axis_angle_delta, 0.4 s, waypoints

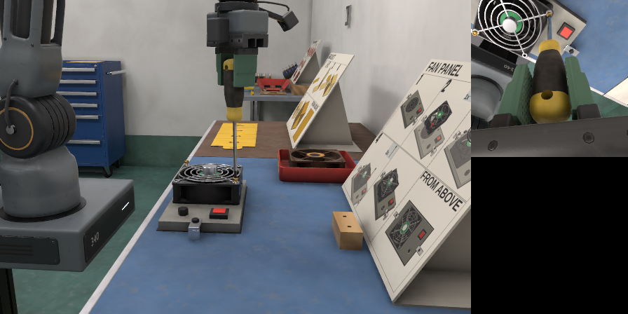R 443 -48 235, 0 0 -100, 69 -73 0, 31. Base. Camera 503 -768 288, -8 97 -25, 100 9 1

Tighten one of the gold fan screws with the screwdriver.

position: 0.0 0.1 -0.3; rotation: 0.39 0.88 0.27 0.1; gripper: 2.2
base: 0.0 0.0 0.0
